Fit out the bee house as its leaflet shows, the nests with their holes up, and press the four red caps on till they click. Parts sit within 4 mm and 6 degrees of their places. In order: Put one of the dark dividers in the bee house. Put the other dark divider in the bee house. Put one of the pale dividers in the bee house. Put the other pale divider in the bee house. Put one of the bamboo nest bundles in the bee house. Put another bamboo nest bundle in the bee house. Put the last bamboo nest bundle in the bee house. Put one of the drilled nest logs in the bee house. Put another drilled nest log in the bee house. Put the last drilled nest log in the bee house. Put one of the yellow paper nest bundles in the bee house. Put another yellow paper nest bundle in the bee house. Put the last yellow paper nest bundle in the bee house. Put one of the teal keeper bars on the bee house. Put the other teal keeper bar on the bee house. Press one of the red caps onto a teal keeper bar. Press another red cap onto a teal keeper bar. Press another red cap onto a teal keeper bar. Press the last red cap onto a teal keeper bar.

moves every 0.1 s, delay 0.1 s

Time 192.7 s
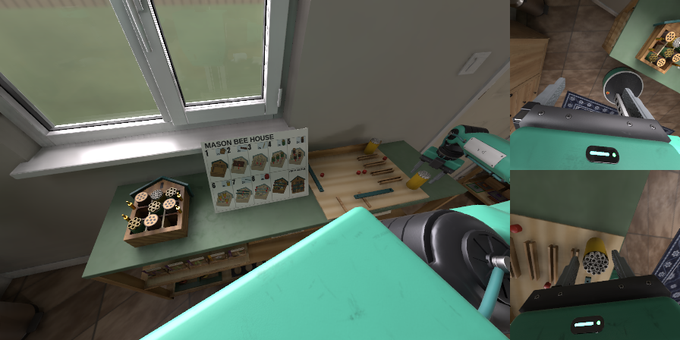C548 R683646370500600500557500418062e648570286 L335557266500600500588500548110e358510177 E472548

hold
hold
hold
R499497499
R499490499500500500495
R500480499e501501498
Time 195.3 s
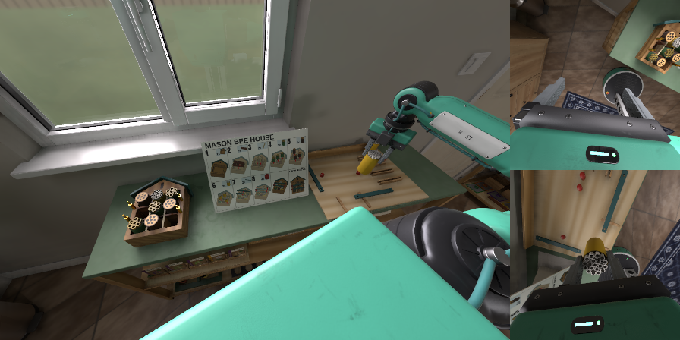C548 R601607359501600500567500426044e650566281 L335558266501600500588500548110e358510177 E472548

R444500490500497501500e491494534
R444499491500497501500e489493537
R445500491500497501500
R446499491500498501500
R445500490499498501500
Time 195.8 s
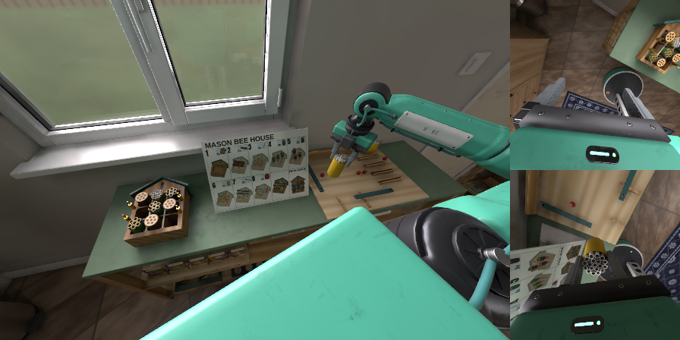C548 R571606354501600501571500429044e645561299 L335557266500600500588500548110e358510177 E472548

R445499491499497501500
R445499491500497501500
R446499491500497501500
R446499491500497500500
R446499491500498500500e454487547
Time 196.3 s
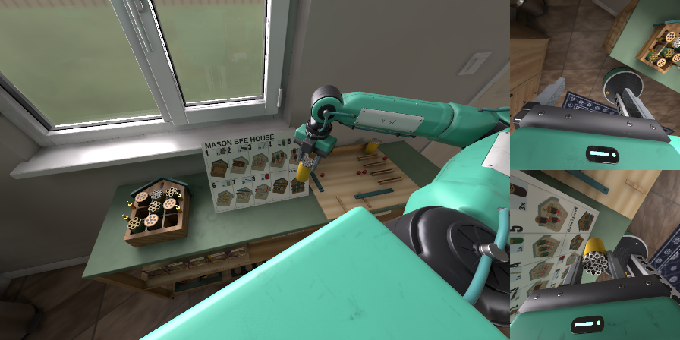C548 R540606350500600500574500433044e630555326 L335558266500600500588500548110e358510176 E472548

R445499490500498501500
R446499491500497501500
R446500491500497501500
R446499491500497501500
R447499490e443493527
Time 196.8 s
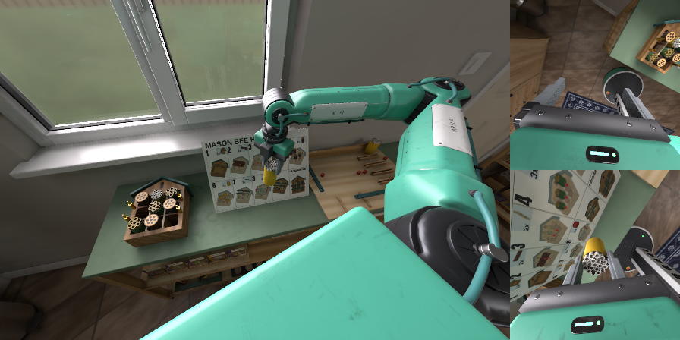C548 R510606345500600500577500436044e603550349 L335557266500600500588500548110e359510176 E472548

R447499490500498501500e442492522
R446499491501497501500e440494518
R447499491501497501500e441498514
R447499491500497501500e443499510
R447500490500497500500e441497506
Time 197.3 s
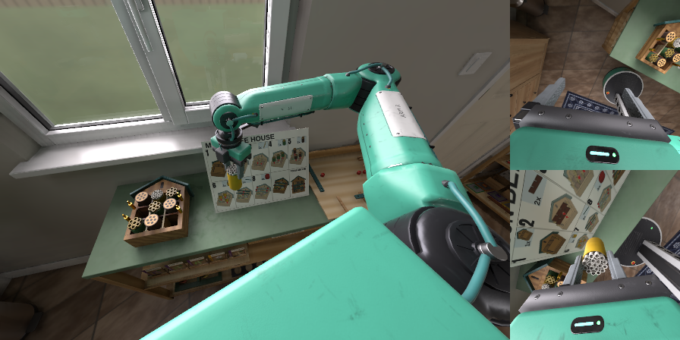C548 R480606340500600500580500440044e571546361 L335558266501600500588500548110e359510176 E472548

R448499491500498500500
R448498491500498501500
R448499491500497501500
R447499492501497501500
R447499491501497501500
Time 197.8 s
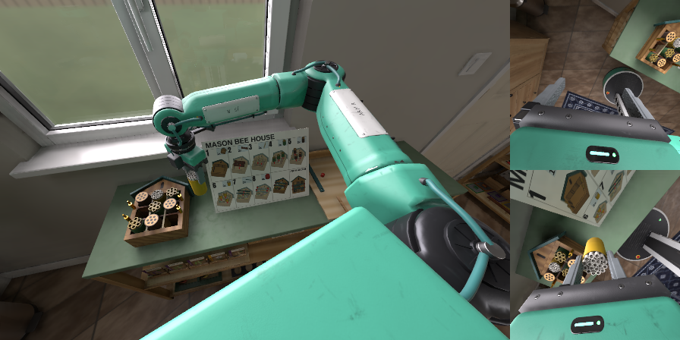C548 R450606335501600499583499444044e539546362 L335557266501600500588500548110e359510176 E472548

R447499491500497501500
R447499492500498501500
R448499492501498501500
R449500492501497501500
R449502492500497501500
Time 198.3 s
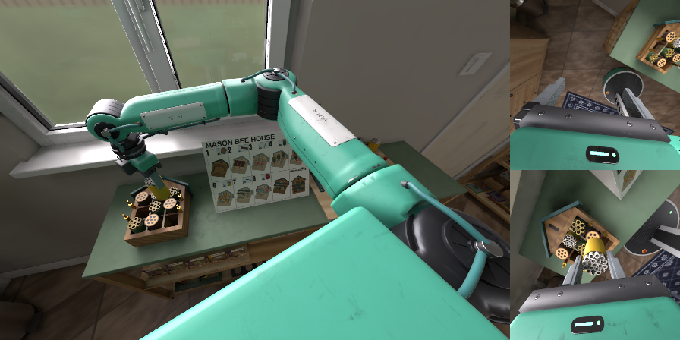C548 R419606330501600500586499448044e510547353 L336558266501600500588500548110e359510176 E472548

R451512492500498501500
R458523494501498501500
R475531497
R491534499
R500529502
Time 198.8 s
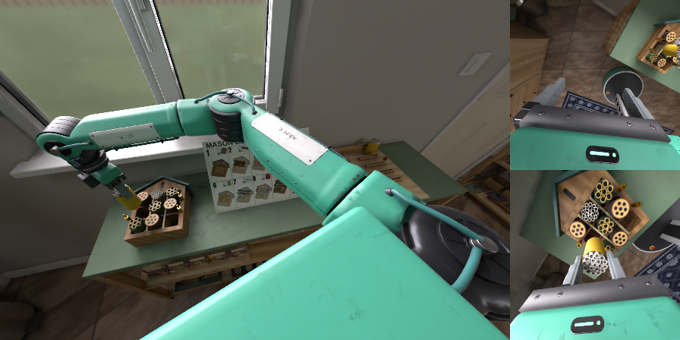C548 R396616326501600500588499452044e488554339 L336558266501600500588500548110e360510176 E472548

R503521502
R502510501
R501502499
R501499499
R502499500
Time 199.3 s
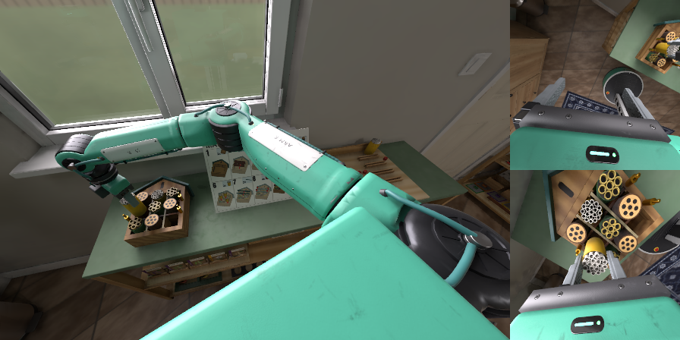C548 R395626326500600500588500452044e487560339 L336557266501600500588500548110e359510176 E472548

hold
hold
R502504500499499500500
R502511501
R502518501
